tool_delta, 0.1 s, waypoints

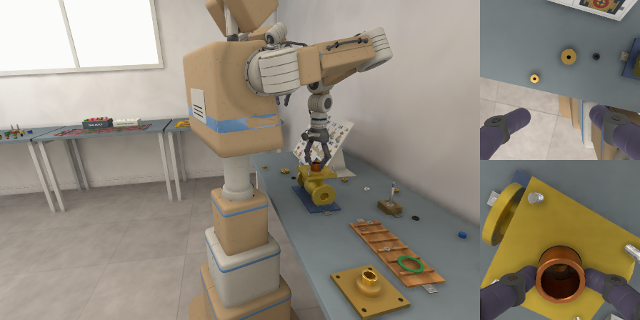R 284 351 895, 0 100 0, -55 0 84, 34, tips 0 -25 145, 0 25 146. L 197 144 1198, 0 100 0, 38 0 -92, 50, tips 0 33 146, 0 -33 147. Base. Camera 504, -2 34 94, 100 5 0

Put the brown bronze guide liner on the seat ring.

R500500509500500500485t500527488i500462482 L500499500500500500499i500500500 B500500499
